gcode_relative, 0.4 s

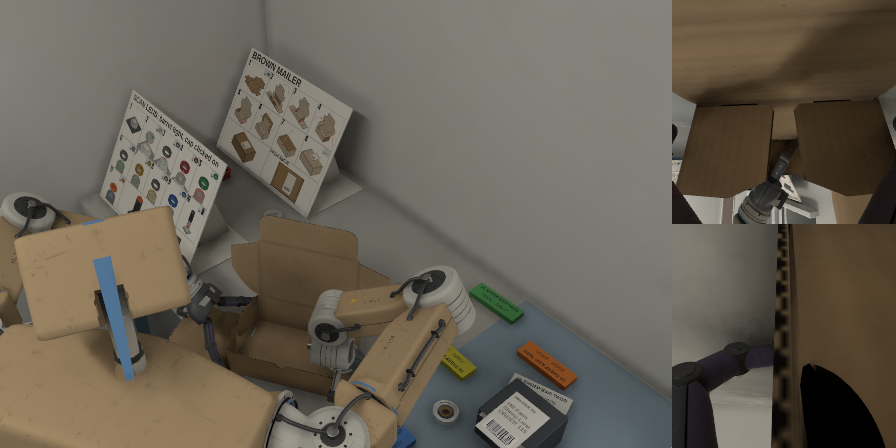R 441 -178 804, 56 3 -83, -2 100 2, 6, tips 0 -12 129, 0 11 130. L 419 45 821, -1 -72 -69, 100 -1 -1, 126, tips 0 92 134, 0 -92 134. Base. Camera -470 -447 1983, 72 24 -65, 31 -95 0

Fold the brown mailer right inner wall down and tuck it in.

T1 G91 G1 X0.5 Y-0.6 Z-4.2 A-1.7 B0.1 C-1.6 S3.4
